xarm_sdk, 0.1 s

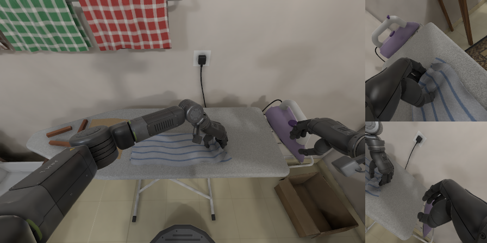R 330 -341 1083, 25 4 -97, 95 17 26, 29, tips 15 25 125, 21 69 125, 4 69 125, -12 69 122, -28 71 109. L 443 -135 894, 0 -1 -100, 0 100 -1, 34, tips 15 -22 124, 21 -74 126, 4 -68 125, -12 -65 122, -27 -73 110. Base. Head 0 49. Camera 68 -3 1479, 66 0 -75, 0 -100 0
right.set_servo_cartesian([329.9, -340.6, 1083.4, 165.1, 0.1, 99.8])
right.set_gripper_position(259)
right.move_thumb(15.3, 24.6, 124.6)
right.move_index(20.6, 68.6, 125.3)
right.move_middle(4.1, 69.1, 125.4)
right.move_ring(-12.3, 69.2, 121.6)
right.move_little(-27.9, 71.2, 108.8)
left.set_servo_cartesian([442.5, -134.5, 894.4, -179.6, -0.3, -179.9])
left.set_gripper_position(298)
left.move_thumb(15.0, -22.2, 124.3)
left.move_index(21.0, -73.8, 125.7)
left.move_middle(3.7, -68.0, 125.4)
left.move_ring(-12.2, -65.3, 121.6)
left.move_little(-27.3, -73.1, 109.6)
base.move(0.0, 0.0, 0.0)
head.move(0.0, 48.8)

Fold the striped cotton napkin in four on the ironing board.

right.set_servo_cartesian([330.2, -340.3, 1083.4, 165.1, 0.1, 99.8])
right.set_gripper_position(260)
right.move_thumb(15.4, 24.5, 124.6)
right.move_index(20.5, 68.7, 125.3)
right.move_middle(4.1, 69.4, 125.7)
right.move_ring(-12.2, 69.2, 121.6)
right.move_little(-27.9, 71.4, 108.8)
left.set_servo_cartesian([442.3, -129.6, 888.5, -180.1, 0.2, -179.9])
left.set_gripper_position(226)
left.move_thumb(15.0, -26.7, 124.3)
left.move_index(21.0, -67.8, 125.6)
left.move_middle(3.7, -62.5, 125.3)
left.move_ring(-12.2, -60.3, 121.6)
left.move_little(-27.3, -69.6, 109.6)
head.move(0.2, 48.8)
